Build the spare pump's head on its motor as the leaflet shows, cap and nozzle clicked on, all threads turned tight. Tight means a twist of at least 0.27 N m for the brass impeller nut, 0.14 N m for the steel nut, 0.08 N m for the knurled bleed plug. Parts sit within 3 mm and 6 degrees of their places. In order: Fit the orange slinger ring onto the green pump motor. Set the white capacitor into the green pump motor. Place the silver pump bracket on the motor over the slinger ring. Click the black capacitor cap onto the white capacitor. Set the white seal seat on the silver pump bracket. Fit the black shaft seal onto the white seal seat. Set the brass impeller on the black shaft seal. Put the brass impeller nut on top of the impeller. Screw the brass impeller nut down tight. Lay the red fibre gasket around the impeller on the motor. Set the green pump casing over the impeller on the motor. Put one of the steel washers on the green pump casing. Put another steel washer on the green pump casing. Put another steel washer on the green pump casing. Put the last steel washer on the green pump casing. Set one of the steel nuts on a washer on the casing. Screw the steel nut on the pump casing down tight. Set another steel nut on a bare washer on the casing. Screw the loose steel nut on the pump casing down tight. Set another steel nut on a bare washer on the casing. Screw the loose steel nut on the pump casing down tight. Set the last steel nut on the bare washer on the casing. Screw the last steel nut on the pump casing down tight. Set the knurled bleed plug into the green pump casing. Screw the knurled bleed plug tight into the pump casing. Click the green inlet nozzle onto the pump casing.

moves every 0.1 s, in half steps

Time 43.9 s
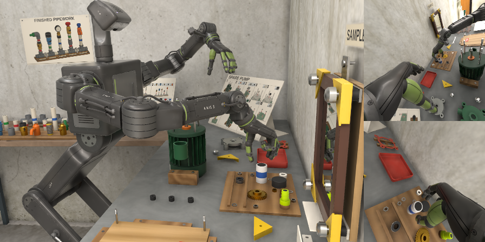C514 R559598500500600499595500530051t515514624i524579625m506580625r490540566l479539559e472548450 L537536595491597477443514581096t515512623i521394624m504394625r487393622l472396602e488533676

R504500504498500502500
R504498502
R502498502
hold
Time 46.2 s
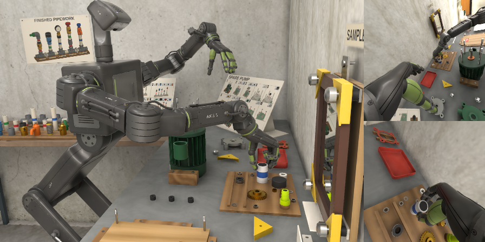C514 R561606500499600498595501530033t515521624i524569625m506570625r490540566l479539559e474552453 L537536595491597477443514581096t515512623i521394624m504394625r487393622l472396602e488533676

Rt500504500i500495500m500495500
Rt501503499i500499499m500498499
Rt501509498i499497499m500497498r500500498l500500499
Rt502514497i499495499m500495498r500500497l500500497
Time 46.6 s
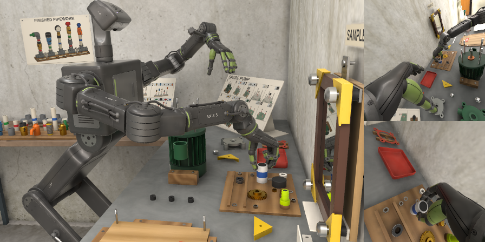C514 R561606500499600498595502530030t515522624i524567625m506567625r490540566l479539559e474552453 L537536595491597477443514581096t515512623i521394624m504394625r487393622l472396602e488533676

Rt501515497i499493499m500494498l501500497
Ri499492498m499493498r500500497
Rt501514497m499492497r500500497l501501498
Rl500500498
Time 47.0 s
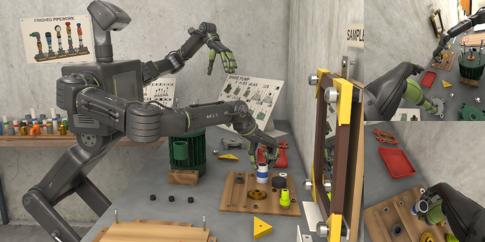C514 R561606500499600498595501530028t515524624i524567625m506567625r491540561l479540556e474552453 L537536595491597477443514581096t515512623i521394624m504394625r487393622l472396602e488533676

Rr500500497l500500498
R498496498t501515497m500493498l500500498
R498482498r499500497l500501498
R496462498e502474496
R494432500500504500500r500501498l500501498
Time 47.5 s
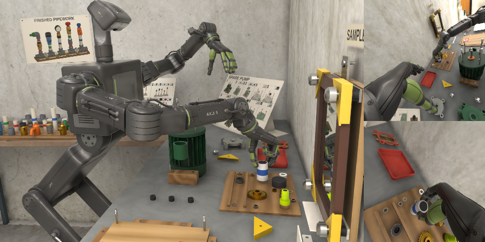C514 R561603500499600498595501530028t515524624i524567625m506567625r490540558l479541553e474549453 L537536595491597477443514581096t515512623i521394624m504394625r487393622l472396602e488533676

R492406500500508500500
R488386501500514500500
R484372501500520500500r499501499l500501499
R484370499500524500500e502428504
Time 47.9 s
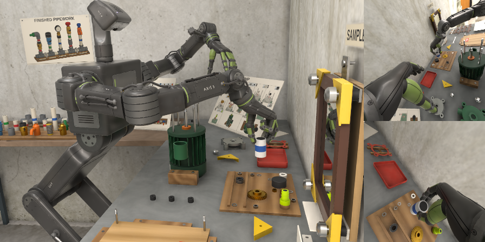C514 R560583500499600498598501522028t515524624i524567625m506567625r491541557l478541552e474538451 L537536595491597477443514581096t515512623i521394624m504394625r487393622l472396602e488532676

R484372499500526500500e503424510
R482370501500528500500t500515496r500502499e503426516
R478374501500530500500e501428520
R460380500500534500500e493426516
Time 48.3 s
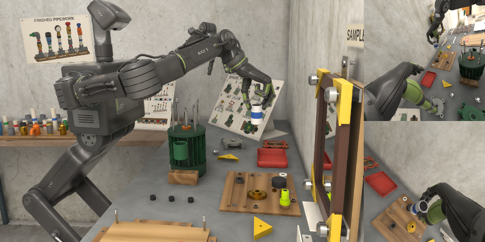C514 R556552501499600499600501499028t514524624i524567625m506567625r490543556l478542551e474522454 L537536595491597477443514581096t515512623i521394624m504394625r487393622l472396602e488532676

R438390503500538500500e485430511
R414410503500540500500e474438499
R394436502500540502500e465446490
R378464503500538502500
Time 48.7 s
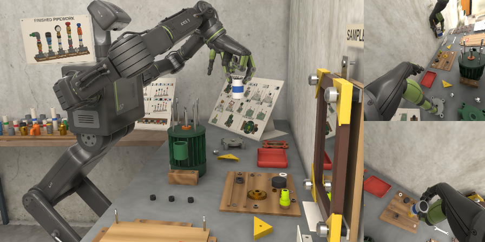C514 R539533502500600499595500470028t514524624i524567625m506567625r490543556l478542551e468509453 L537536595491597477443514581096t515512623i521394624m504394625r487393622l472396602e488532676

R372484505500536500500e455458480
R372502505500534500500e437436483
R372518503500532502500e427424492
R386548504500532504500e436436500
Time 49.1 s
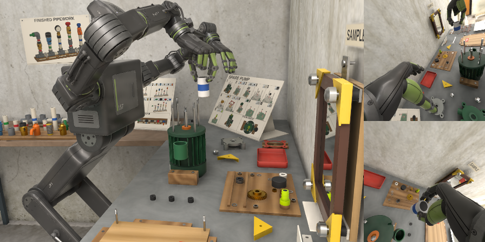C514 R516532503501600499586499449028t514524624i524567625m506567625r490543556l478542551e455496450 L537536595491597477443514581096t515512623i521394624m504394625r487393622l472396602e488532676

R406578503500534504500e466464506
R436604500500530504500e504496508
R460616498500526504500e533516510
R476606499502520502500e541524512
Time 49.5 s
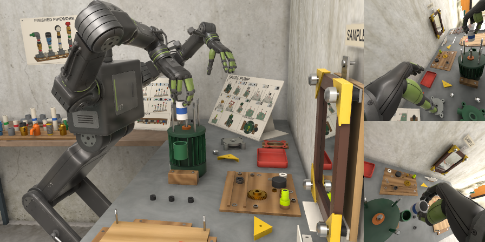C514 R497553504500600498570499429028t514524624i524567625m506567625r490543556l478542551e454493451 L536536595491597477443514581096t515512623i521394624m504394625r487393622l472396602e488533676

R484582501502514502500
R488556501
R492536498500502500500
R496516498t502514497
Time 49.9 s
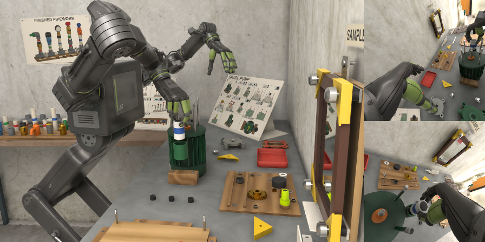C514 R495566504499600499566499424028t514524624i524567625m506567625r490543556l478542551e460498453 L537536595491597477443514581096t515512623i521394624m504394625r487393622l472396602e488532676

hold
hold
hold
hold
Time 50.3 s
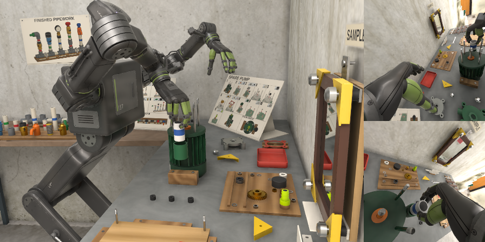C514 R495567504499600499566499425028t515524624i524567625m506567625r490543556l478542551e460498453 L537536595491597477443514581096t515512623i521394624m504394625r487393622l472396602e488533676

R500508498498500500500
R500516500
R500518500498500500500
R500512500
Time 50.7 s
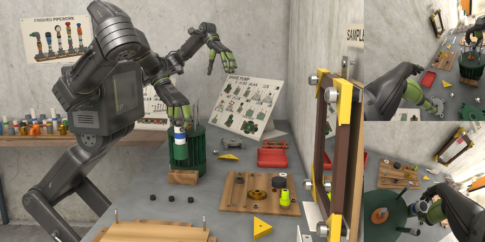C514 R496570504499600497566498425028t515524624i524567625m506567625r490543556l478542551e462499454 L537536595491597477443514581096t515512623i521394624m504394625r487393622l472396602e488533676

R498506498
hold
hold
hold
R498514500
